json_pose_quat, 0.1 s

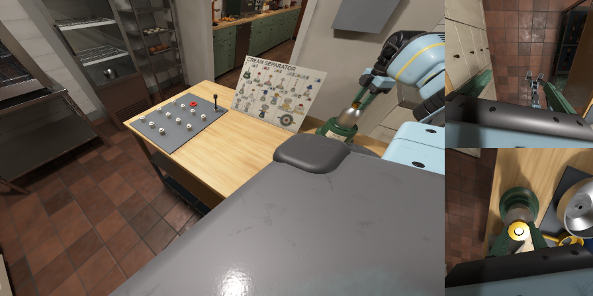R 197 -844 1039, -1 -1 -100, -68 74 0, 40. L 472 410 1160, 0 0 -100, 0 -100 0, 110. Base. Head -40 48. Camera 141 -51 1375, 51 -43 -74, -64 -77 0
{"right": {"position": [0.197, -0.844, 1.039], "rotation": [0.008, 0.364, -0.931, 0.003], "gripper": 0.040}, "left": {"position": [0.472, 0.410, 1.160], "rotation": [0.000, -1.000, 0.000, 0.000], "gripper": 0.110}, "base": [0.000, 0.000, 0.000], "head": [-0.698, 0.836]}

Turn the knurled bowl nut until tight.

{"right": {"rotation": [0.008, 0.330, -0.944, 0.003], "gripper": 0.030}, "left": {"position": [0.473, 0.410, 1.160]}}
